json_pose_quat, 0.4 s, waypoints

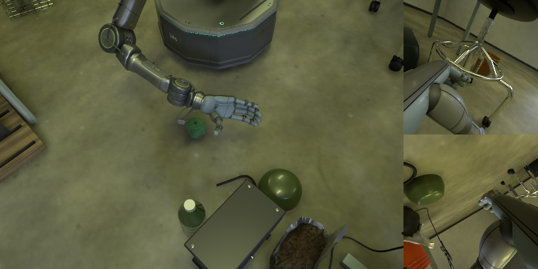R 579 -499 256, 98 -17 9, 19 85 -48, 114, tips 18 -44 125, 25 154 125, 5 155 126, -15 155 122, -37 149 98. L 489 522 346, 65 -59 -48, -70 -71 -8, 114, tips 18 13 147, 25 -124 148, 5 -124 149, -15 -125 145, -33 -123 122. Camera 890 -942 1132, -39 34 -86, 71 70 -5
{"right": {"position": [0.579, -0.499, 0.256], "rotation": [0.697, -0.114, 0.664, -0.245], "gripper": 0.114, "thumb": [0.018, -0.044, 0.125], "index": [0.025, 0.154, 0.125], "middle": [0.005, 0.155, 0.126], "ring": [-0.015, 0.155, 0.122], "little": [-0.037, 0.149, 0.098]}, "left": {"position": [0.489, 0.522, 0.346], "rotation": [0.163, 0.788, -0.348, 0.482], "gripper": 0.114, "thumb": [0.018, 0.013, 0.147], "index": [0.025, -0.124, 0.148], "middle": [0.005, -0.124, 0.149], "ring": [-0.015, -0.125, 0.145], "little": [-0.033, -0.123, 0.122]}}

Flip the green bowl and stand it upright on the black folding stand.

{"right": {"position": [0.617, -0.491, 0.229], "rotation": [0.682, 0.125, 0.697, -0.180], "ring": [-0.015, 0.156, 0.121], "little": [-0.036, 0.150, 0.098]}, "left": {"rotation": [0.162, 0.787, -0.348, 0.483]}}
